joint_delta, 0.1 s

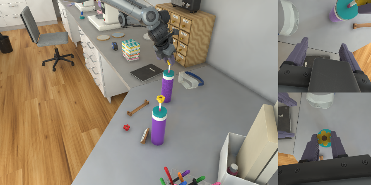R joints 92 19 -124 64 -29 27 -107, 648 -73 1097, 12 50 -86, 98 -22 1, 30. L joints 24 -10 -20 83 4 -93 -8, 577 18 1069, 24 -12 -96, -45 -89 0, 76. Torso joints 633. Base. Camera 996 -902 1567, -43 67 -61, 84 54 -1

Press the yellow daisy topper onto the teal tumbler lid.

R489501495508501485500470 L498501499505500497500500 T499 B500500500
